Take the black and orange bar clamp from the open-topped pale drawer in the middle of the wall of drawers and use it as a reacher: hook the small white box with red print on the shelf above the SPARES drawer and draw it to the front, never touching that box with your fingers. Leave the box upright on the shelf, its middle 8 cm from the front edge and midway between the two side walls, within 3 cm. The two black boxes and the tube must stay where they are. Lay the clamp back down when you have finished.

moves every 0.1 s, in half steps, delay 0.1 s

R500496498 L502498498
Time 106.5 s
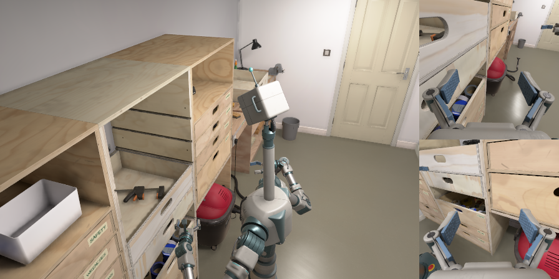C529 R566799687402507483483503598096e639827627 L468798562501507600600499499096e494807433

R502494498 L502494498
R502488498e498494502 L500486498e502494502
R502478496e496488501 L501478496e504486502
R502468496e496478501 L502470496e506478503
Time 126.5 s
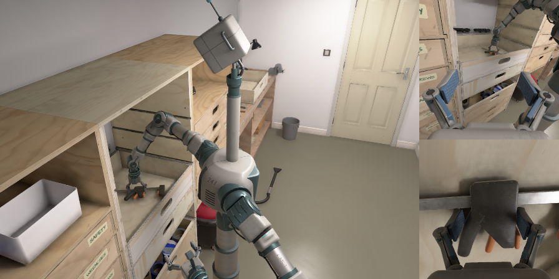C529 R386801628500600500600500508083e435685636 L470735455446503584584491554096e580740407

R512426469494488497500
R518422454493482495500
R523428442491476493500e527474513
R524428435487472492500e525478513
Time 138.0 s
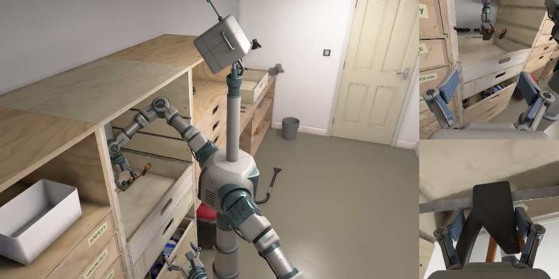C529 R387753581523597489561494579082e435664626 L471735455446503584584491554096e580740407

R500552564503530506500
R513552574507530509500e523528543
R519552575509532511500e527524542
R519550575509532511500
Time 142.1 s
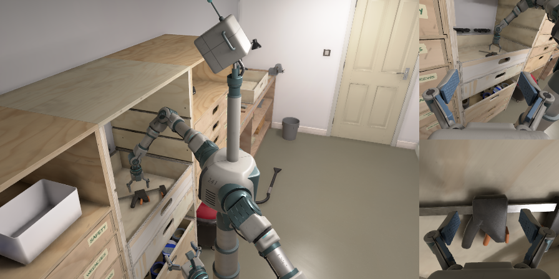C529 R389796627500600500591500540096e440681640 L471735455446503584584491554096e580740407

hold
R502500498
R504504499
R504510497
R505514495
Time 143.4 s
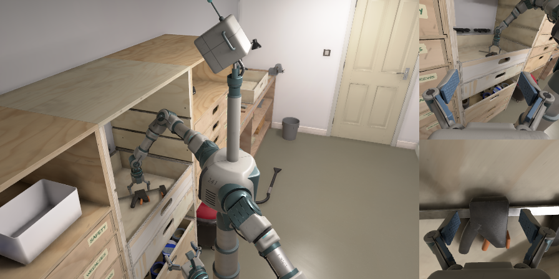C529 R390800627500600500591500540096e439683639 L471735455446503584584491554096e580740407

R502496498500500500460
R502496500500500502460
R502496500500500502490
R502496498502500500490
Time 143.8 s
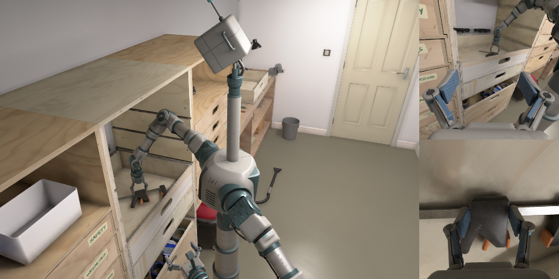C529 R390800626500600500591500540065e439683639 L471735455446503584584491554096e580740407

R502496498502500500490
hold
R502496500500500502500
hold
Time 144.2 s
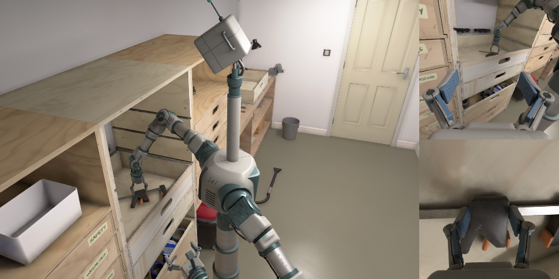C529 R390800626501600500591499540065e438683639 L471735455446503584584491554096e580740407

hold
R502496498
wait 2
R502492498
R502484498
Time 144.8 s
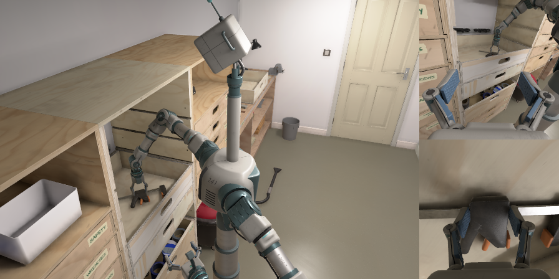C529 R390800626500600500591500540065e439683639 L471735455446503584584491554096e580740407

R502470498
R505456495498498500500
R506442487498496498500
R509438479497492496500
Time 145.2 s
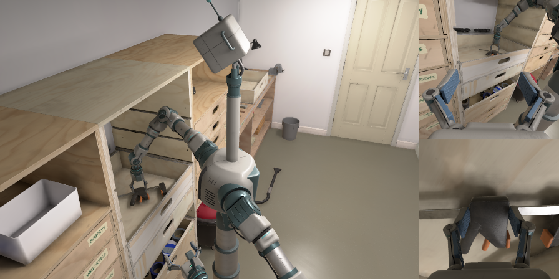C529 R390793626500600500591500542065e442678640 L471735455446503584584491554096e580740407

R508444471497488496500
R510456469496488498500
R507468475496492498500
R506478483498494498500
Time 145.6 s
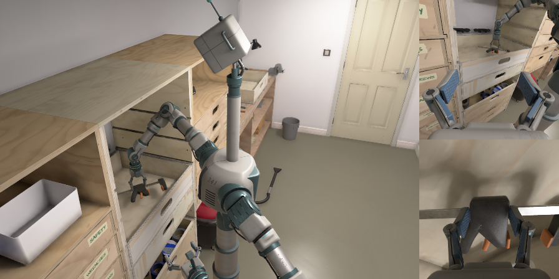C529 R391785620502600498587500549065e444674641 L471735455446503584584491554096e580740407

R505484491498496498500
Re501508504
hold
hold
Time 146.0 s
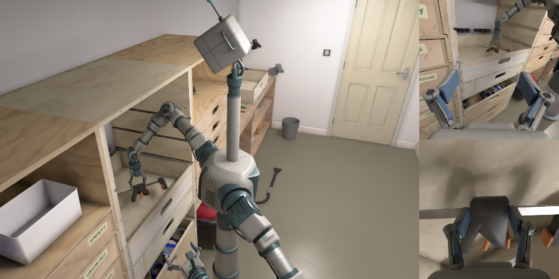C529 R391784619503600497586499551065e445674641 L471735455446503584584491554096e580740407

R505488491498498498500
R506480481498494498500
R510466469497488496500
R514454455495484493500
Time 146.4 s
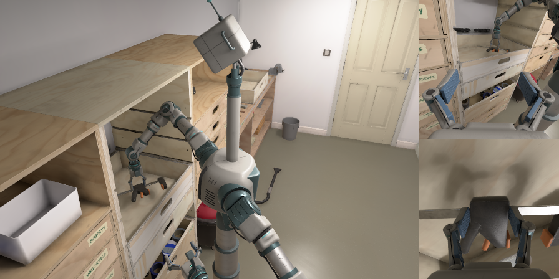C529 R392782616504600496585499553065e445673641 L471735455446503584584491554096e580740407

R516440440493478493500
R517432428493472491500
R520426422493468489500
R520426420492468487500
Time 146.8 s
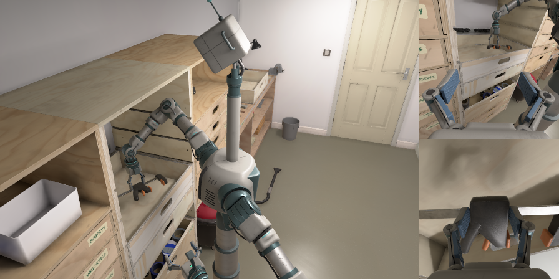C529 R395768601512599493571497571065e445666637 L471735455446503584584491554096e580740407

R521424418492470487500
R520424420493470489500
R524422424495470491500
R529422431497470494500e495470473
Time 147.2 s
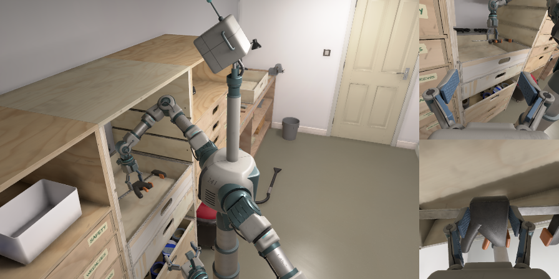C529 R399753584521597493552495585065e443660631 L471735455446503584584491554096e580740407

R537420444500474498500e508466481
R546416455503476504500e525460491
R554412469504478513500
R561412480504482517500
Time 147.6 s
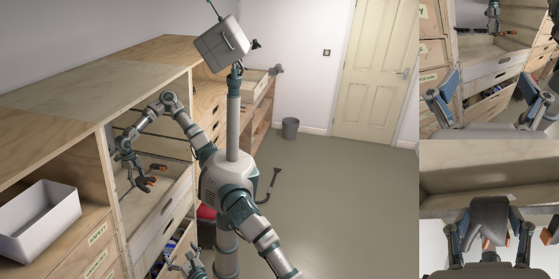C529 R406738574519598498537495593065e446654629 L471735455446503584584491554096e580740407

R563410484503484521500
R563410484503482521500
R563410484503482521500
R563410484501484520500
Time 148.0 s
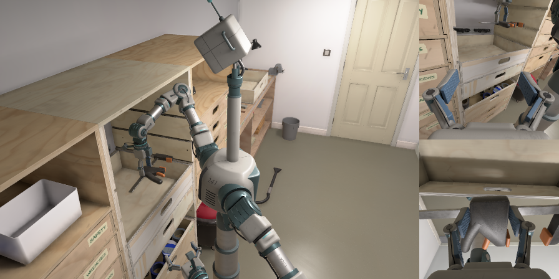C529 R421717570500600502523498597065e464644633 L471735455446503584584491554096e580740407

R563410484501484522500
R563410484501484522500
R563410484499484522500
R563410484499484522500
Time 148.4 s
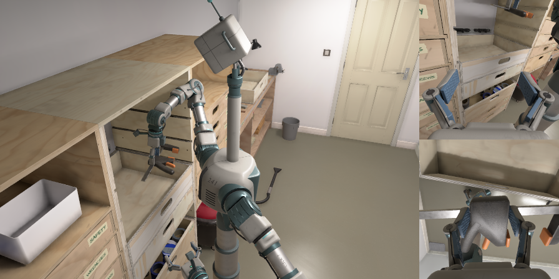C529 R433701567484599501512500599065e476641636 L471735455446503584584491554096e580740407

R561412483499484522500
R556416485497486522500e549502508
R550428486496488518500
R540442489496490514500
